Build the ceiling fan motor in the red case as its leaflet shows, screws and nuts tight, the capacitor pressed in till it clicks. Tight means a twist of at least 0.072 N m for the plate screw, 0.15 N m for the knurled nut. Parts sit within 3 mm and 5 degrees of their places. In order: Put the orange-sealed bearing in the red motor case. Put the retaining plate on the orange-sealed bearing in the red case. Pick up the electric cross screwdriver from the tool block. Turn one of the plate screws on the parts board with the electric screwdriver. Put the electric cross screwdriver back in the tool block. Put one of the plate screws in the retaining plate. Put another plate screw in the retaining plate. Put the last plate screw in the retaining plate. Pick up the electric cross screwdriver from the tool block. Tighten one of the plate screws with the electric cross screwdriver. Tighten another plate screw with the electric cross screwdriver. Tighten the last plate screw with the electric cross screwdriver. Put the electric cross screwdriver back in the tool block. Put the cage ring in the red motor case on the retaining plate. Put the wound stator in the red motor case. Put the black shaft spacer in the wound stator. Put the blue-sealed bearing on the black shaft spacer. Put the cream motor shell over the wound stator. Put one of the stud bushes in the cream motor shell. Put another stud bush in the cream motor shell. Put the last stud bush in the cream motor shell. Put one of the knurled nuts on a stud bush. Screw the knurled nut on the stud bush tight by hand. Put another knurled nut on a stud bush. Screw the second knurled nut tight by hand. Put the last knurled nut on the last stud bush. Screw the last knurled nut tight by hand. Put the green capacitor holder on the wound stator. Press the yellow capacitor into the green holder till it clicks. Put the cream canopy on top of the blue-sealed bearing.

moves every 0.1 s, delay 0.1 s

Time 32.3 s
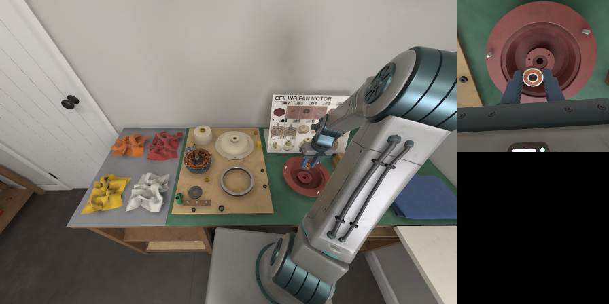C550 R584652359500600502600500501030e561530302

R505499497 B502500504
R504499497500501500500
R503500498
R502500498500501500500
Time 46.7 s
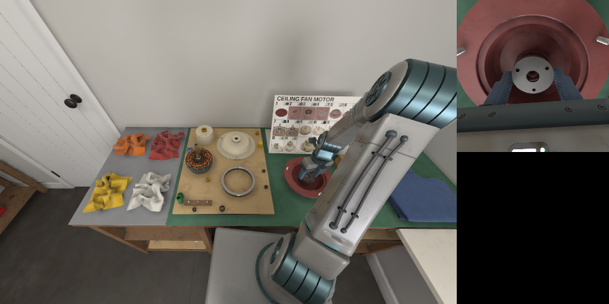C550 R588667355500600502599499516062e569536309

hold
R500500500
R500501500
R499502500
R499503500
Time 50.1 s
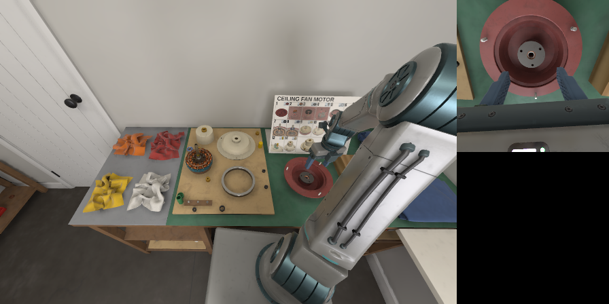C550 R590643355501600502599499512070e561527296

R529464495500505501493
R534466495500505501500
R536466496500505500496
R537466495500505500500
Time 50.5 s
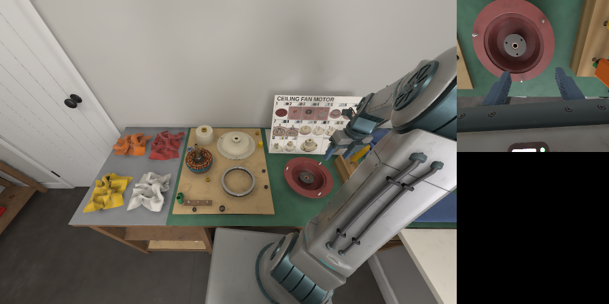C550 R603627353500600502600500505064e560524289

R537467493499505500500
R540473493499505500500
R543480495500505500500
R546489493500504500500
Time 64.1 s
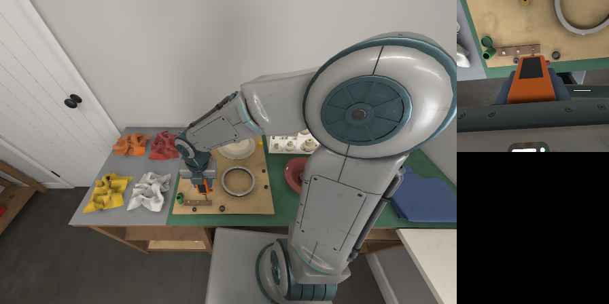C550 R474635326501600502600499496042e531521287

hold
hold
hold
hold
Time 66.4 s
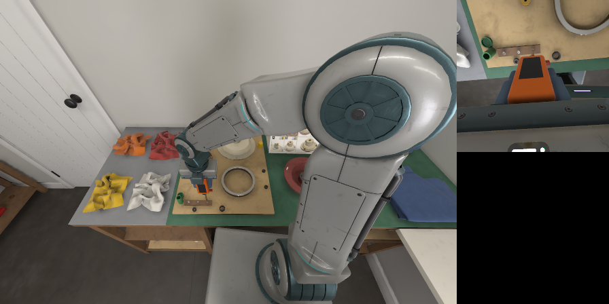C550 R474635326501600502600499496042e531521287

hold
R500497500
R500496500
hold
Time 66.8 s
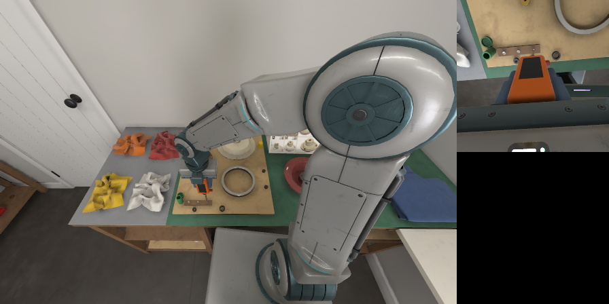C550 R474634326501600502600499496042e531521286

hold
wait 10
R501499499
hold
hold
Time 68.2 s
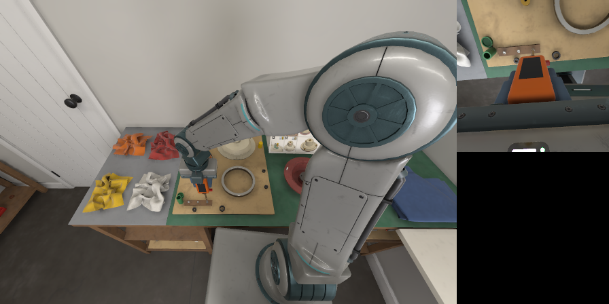C550 R474634326501600502600499496042e531521286

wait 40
R500500500
hold
R500500499
R500500499
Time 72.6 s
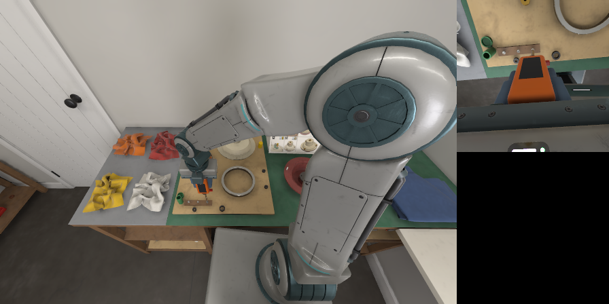C550 R474634326501600502600499496042e531521286

R500501500
hold
R500501500
hold
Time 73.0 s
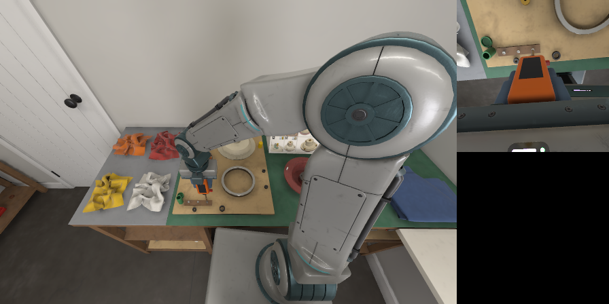C550 R474635326501600502600499496042e531521286

hold
R501500500
R501501500
hold
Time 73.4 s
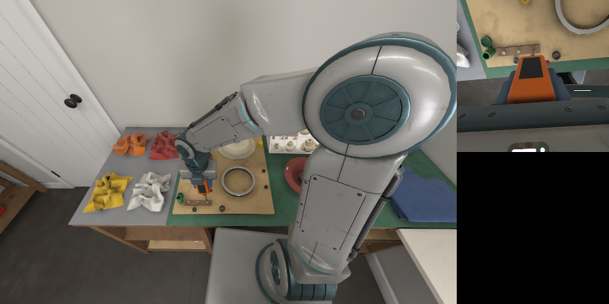C550 R474635326501600502600499496042e531521287

R500501500
hold
R500500500
R500499500
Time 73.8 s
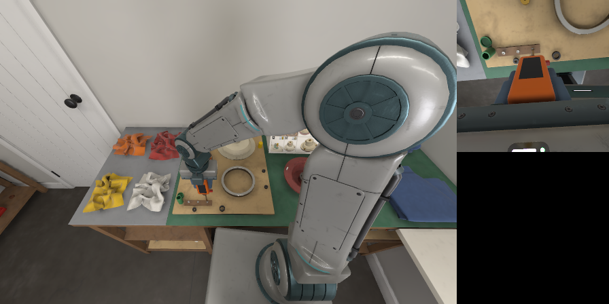C550 R474636326501600502600499496042e530521287

hold
hold
hold
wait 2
R500500500
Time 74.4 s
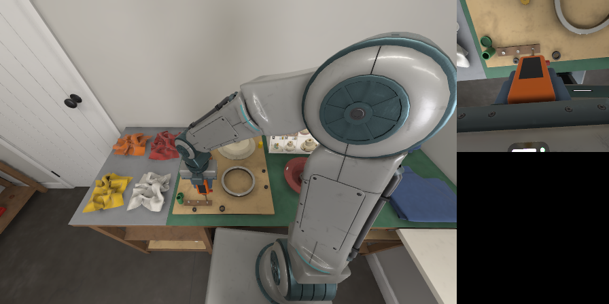C550 R474635326501600502600499496042e531521287

R500501500
hold
hold
hold
hold
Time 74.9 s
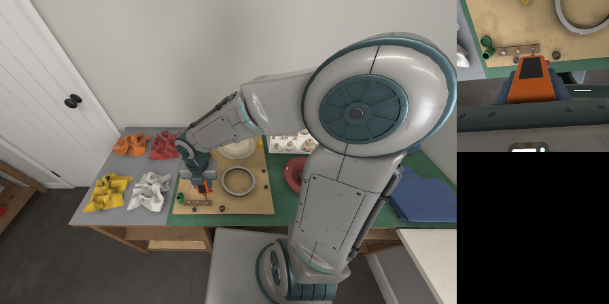C550 R474635326501600502600499496042e530521287

hold
hold
hold
hold
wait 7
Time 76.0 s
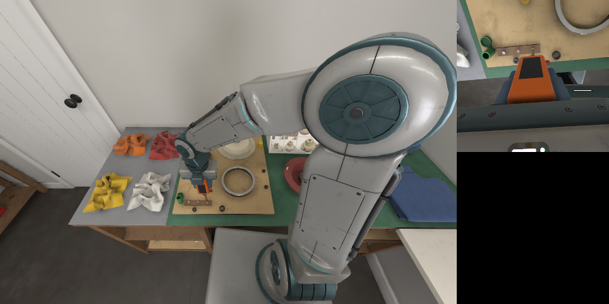C550 R474635326501600502600499496042e530521287

hold
hold
hold
hold
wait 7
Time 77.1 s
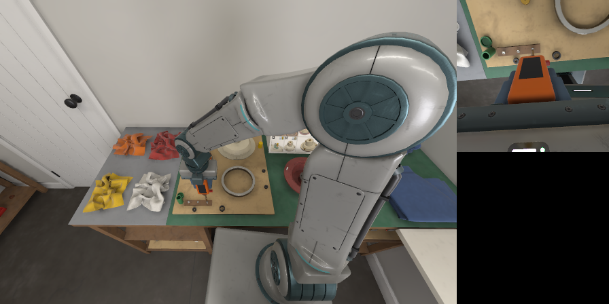C550 R474635326501600502600499496042e530521287

hold
hold
hold
hold
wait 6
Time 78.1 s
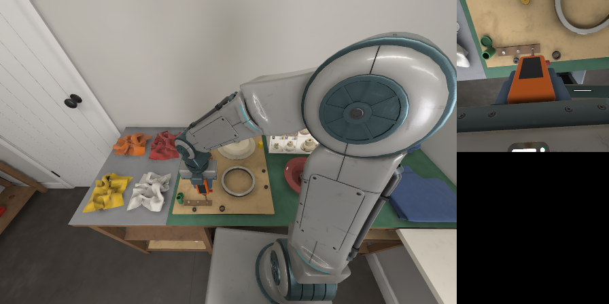C550 R474635326501600502600499496042e530521287

hold
hold
hold
hold
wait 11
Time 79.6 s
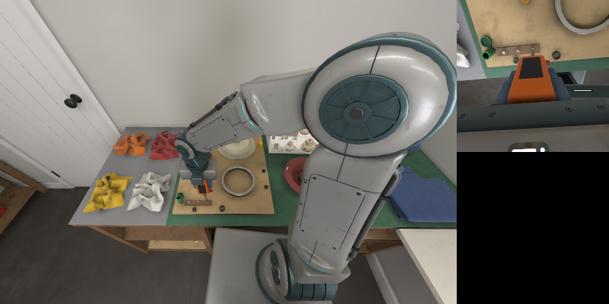C550 R474636326501600502600499496042e531521287

hold
hold
hold
hold
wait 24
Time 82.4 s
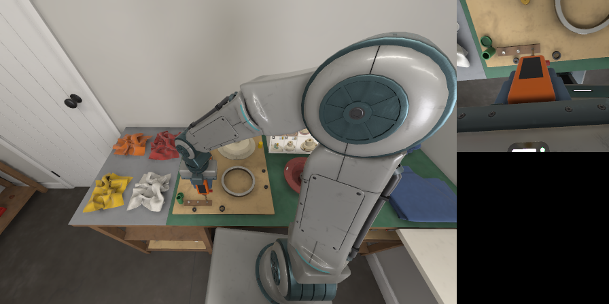C550 R474636326501600502600499496042e530521287

R501501501500502500500
R501501501500504500500
R501500501500506500500
R501500499501507500500
R501500499501508500500
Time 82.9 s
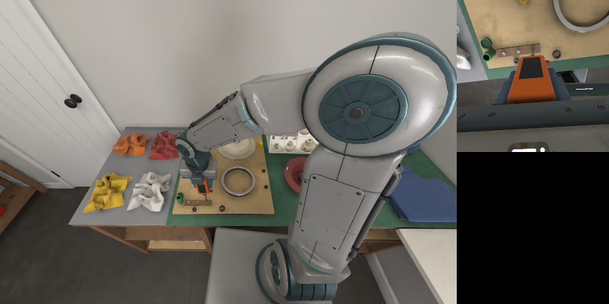C550 R474635326500600501600500491042e531521287

R499500499501507499500
R499500501500507499500
R500500501500507500500
R501500501500507501500
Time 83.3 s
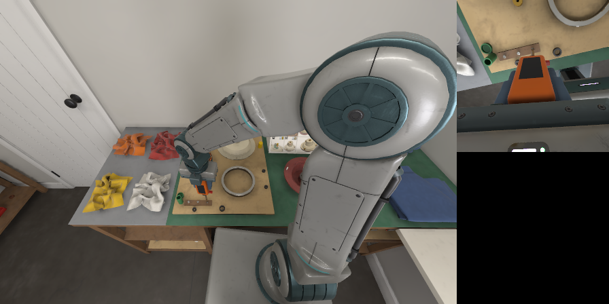C550 R474635326502600502598499481042e530521287

R500500501500507500500
R500500501500507500500
R500500499501507500500
R500500500501507500500
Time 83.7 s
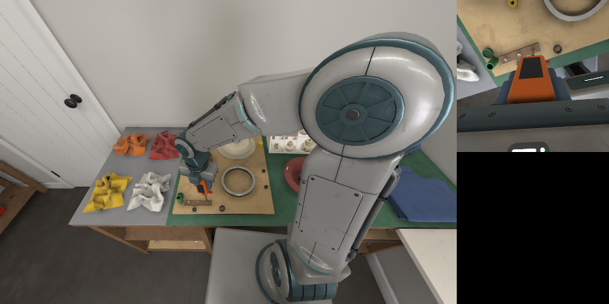C550 R474635326501600501596499471042e530521287

R500500499501507500500
R500500501500507500500
R500500501500507500500
R500500501500507500500
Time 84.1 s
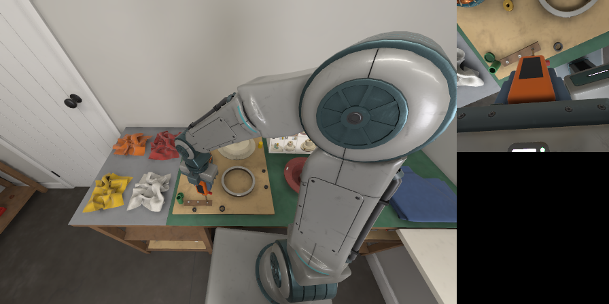C550 R474635326501600501592499461042e529521286

R500500501500507500500
R500500499501507500500
R500500499501507500500
R500500499501507500500
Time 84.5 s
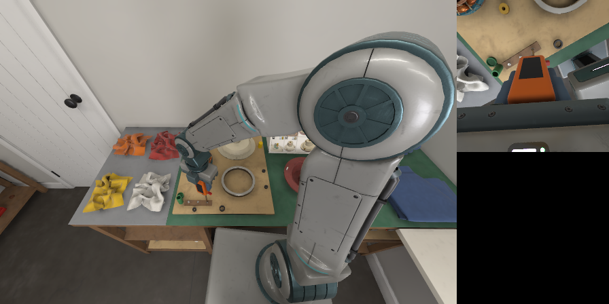C550 R474635326501600501587499451042e529521286

R500500501500507500500
R501500501500507500500
R501500501500507500500
R501500501500507500500
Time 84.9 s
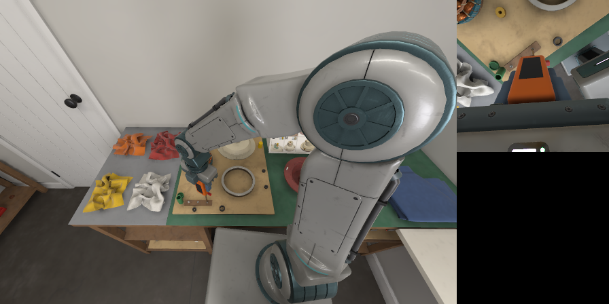C550 R474635326502600501582499443042e529521285

R501500501500507500500
R499500499501507499500
R499500499501507499500
R501500501500507500500
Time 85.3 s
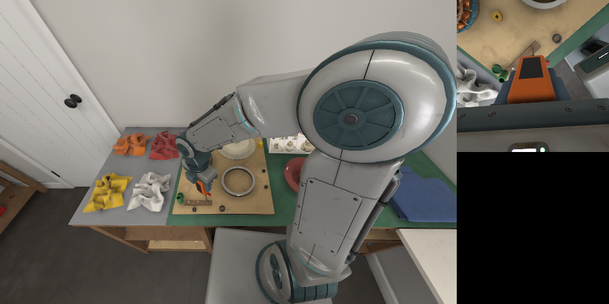C550 R474635326502600501575499434042e528521285

R502500501500507501500
R500500501500507500500
R499500499501507499500
R499500501500507499500
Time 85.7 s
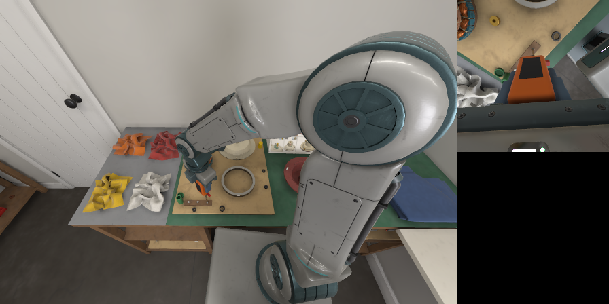C550 R475635326501600501568499427042e528521285

R500500501500507500500
R500500501500507500500
R500500499501507500500
R500500499501507500500
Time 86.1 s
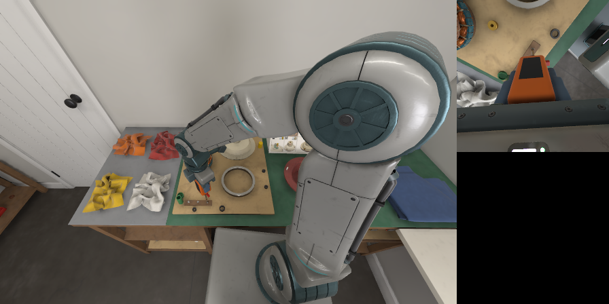C550 R475636326502600500560499420042e528521285

R500500501500507500500
R500500500500507500500
R500500501500507500500
R500500499501507500500
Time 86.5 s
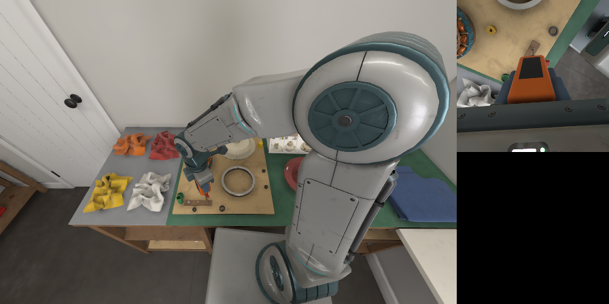C550 R475635326502600500551499414042e528521285

R501500501500507500500
R502500500500507501500
R501500500500508500500
R501500499501506500500
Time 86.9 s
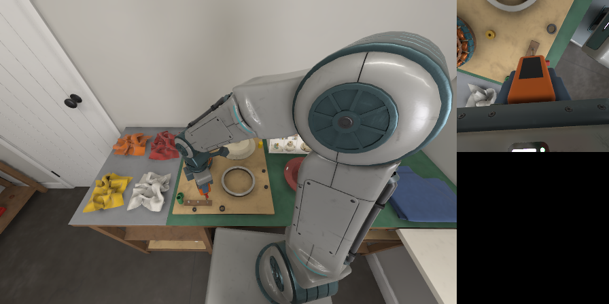C550 R475635326502600500542499409042e528521284

hold
hold
hold
hold
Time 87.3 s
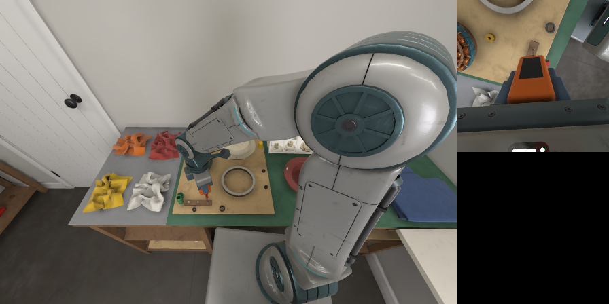C550 R475635326501600500537500407042e528521284

hold
R500501500
hold
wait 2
R500502500
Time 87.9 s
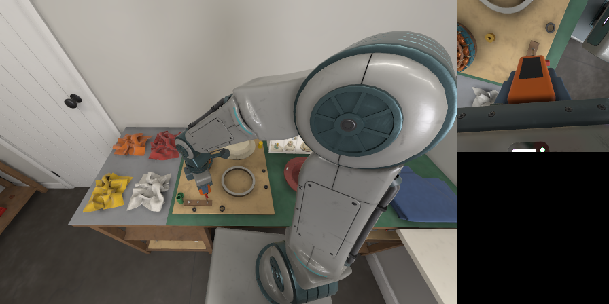C550 R475636326502600500537500407042e528521284

hold
hold
R501501500
hold
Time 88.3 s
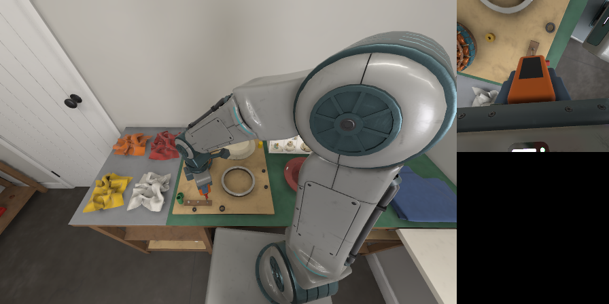C550 R475636326502600500537500407042e527521284

hold
R500501500
hold
hold
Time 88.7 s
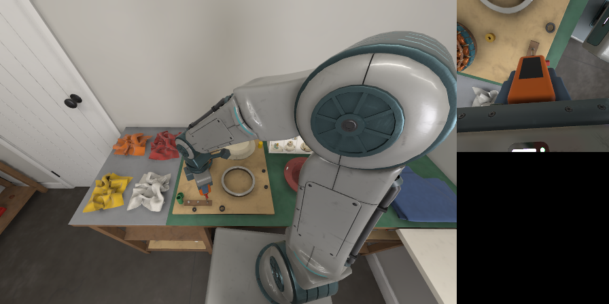C550 R475635326501600500537500407042e528521284

hold
hold
hold
hold
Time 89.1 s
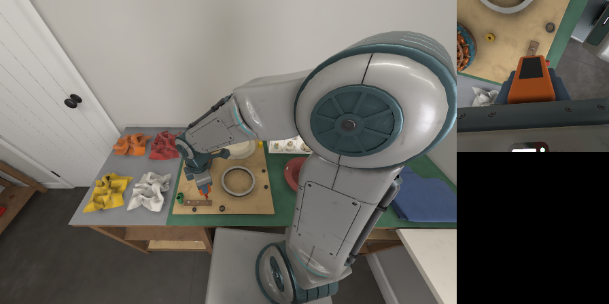C550 R475635326502600500537500407042e528521284

hold
R500500500
R500499500
hold
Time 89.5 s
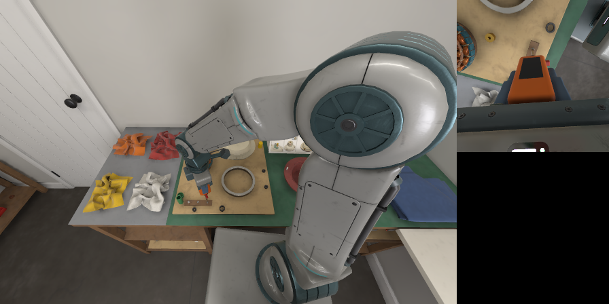C550 R475635326502600500537500407042e528521284

hold
hold
hold
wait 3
R500500500
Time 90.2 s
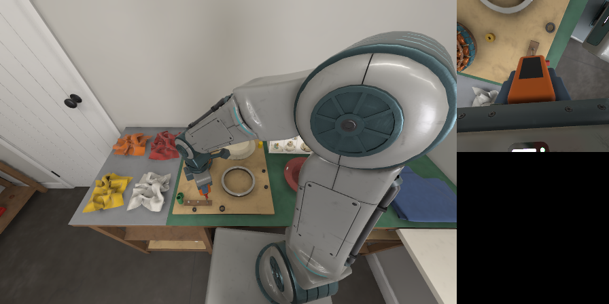C550 R475635326502600500537500407042e528521284

hold
hold
hold
hold
hold
R500499500
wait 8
R500498500
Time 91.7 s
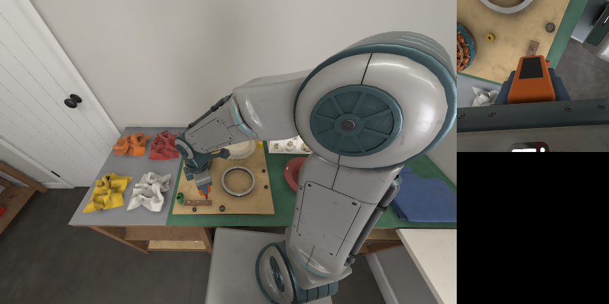C550 R475635326502600500537500407042e528521284

hold
hold
hold
hold
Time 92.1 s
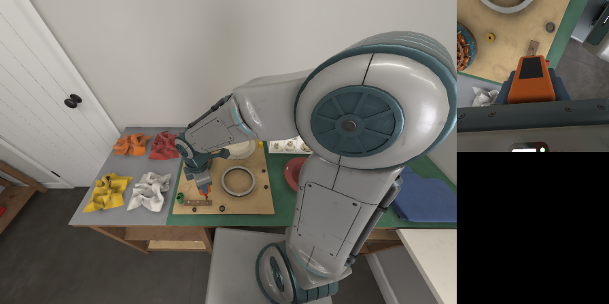C550 R475635326502600500537500407042e528521283

hold
hold
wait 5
R500498500
R500497500
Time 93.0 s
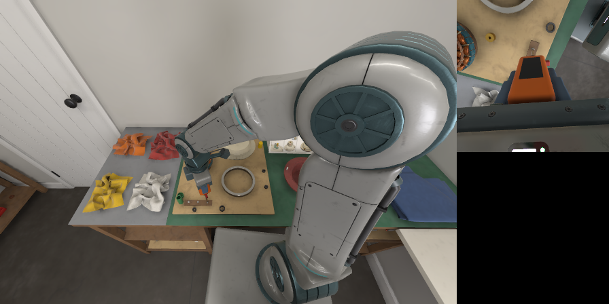C550 R475635326502600500537500407042e528521283

R501497500
R501497500
R500497500
R500497500
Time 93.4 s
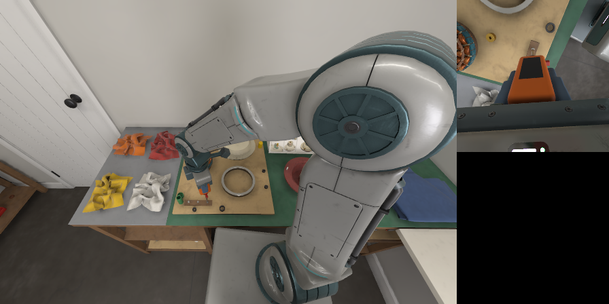C550 R475634326502600500537500407042e528520283

R500497500
R501497500
R500497500
R500497499
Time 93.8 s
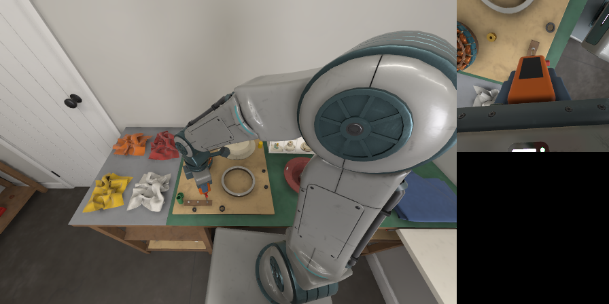C550 R475634326502600501537500407042e528520282

R500497499
R500497500
R500497500
R500497500
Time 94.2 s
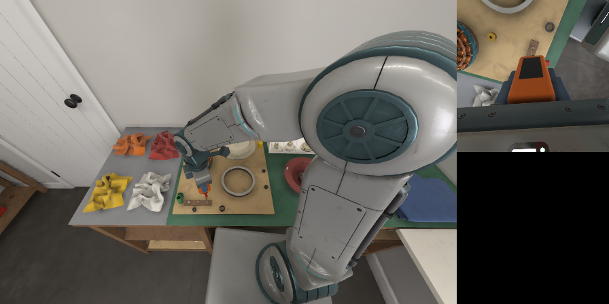C550 R475633326502600501537500407042e528520282

R500497500
R500497500
R500497500
R501497500
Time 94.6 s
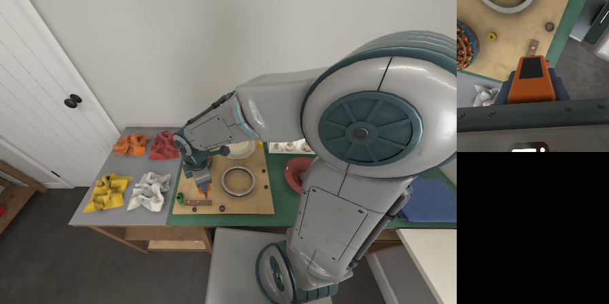C550 R475632326502600500537500407042e528520281

R501497500
R500497500
R500497500
R500497500
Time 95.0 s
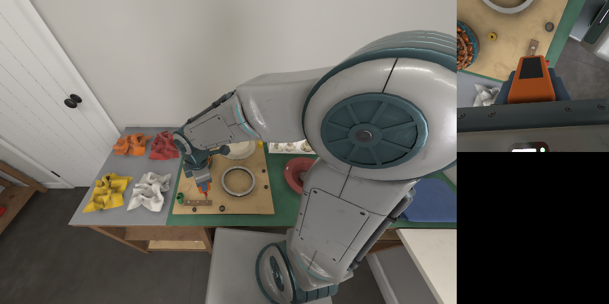C550 R475631326502600500537500407042e528520280

R500497500
R500496500
hold
hold
